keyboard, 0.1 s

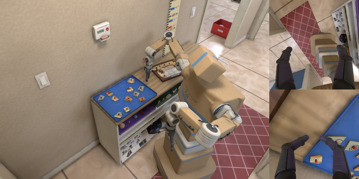R 140 1223 1380, 0 100 0, -29 0 -96, 30, tips 0 -24 146, 0 23 146. L 222 1105 664, -1 100 0, -31 0 95, 126, tips 0 75 146, 0 -74 147. Base. Camera 1286, 1 70 71, 100 -1 0

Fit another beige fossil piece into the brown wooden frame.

R> a6 s9
